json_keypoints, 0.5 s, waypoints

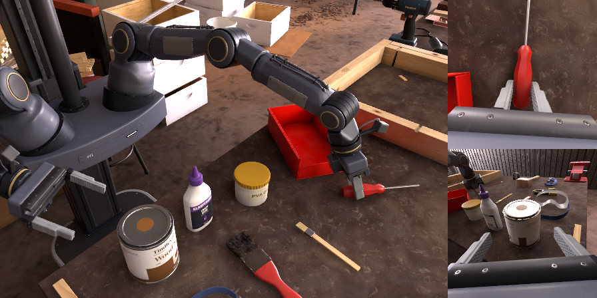R 444 -219 132, 82 48 -31, 50 -87 0, 110. L 770 299 22, 33 12 -94, 74 -65 18, 31. Camera 973 -369 663, -54 56 -63, 73 69 -2
{"right": {"points": [345.6, -275.7, 169.3, 411.8, -162.3, 131.9, 476.9, -274.9, 132.0]}, "left": {"points": [730.4, 284.4, 134.6, 788.8, 282.5, 26.7, 751.2, 315.6, 17.8]}}

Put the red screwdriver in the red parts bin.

{"right": {"points": [345.5, -275.4, 169.6, 411.9, -162.0, 132.9, 476.8, -274.6, 132.5]}, "left": {"points": [728.4, 285.4, 180.7, 774.6, 293.7, 69.7, 759.9, 306.9, 66.4]}}
